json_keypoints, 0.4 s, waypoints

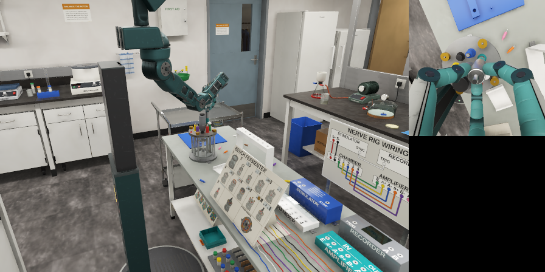R 478 372 328, -2 27 -96, 63 -74 -22, 20, tips 0 -19 151, 16 9 152, -15 9 152. Base. Camera -226 -1268 875, 35 85 -38, 92 -39 -2
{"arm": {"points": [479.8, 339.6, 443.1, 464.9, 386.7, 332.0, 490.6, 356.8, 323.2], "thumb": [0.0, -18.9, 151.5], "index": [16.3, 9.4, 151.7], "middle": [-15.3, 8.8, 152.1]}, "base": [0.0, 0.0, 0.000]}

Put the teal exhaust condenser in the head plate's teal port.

{"arm": {"points": [479.7, 339.6, 431.7, 469.5, 381.6, 319.0, 485.9, 362.5, 313.3], "thumb": [0.0, 0.1, 141.7], "index": [-8.7, -5.6, 134.8], "middle": [9.1, -5.6, 135.6]}}
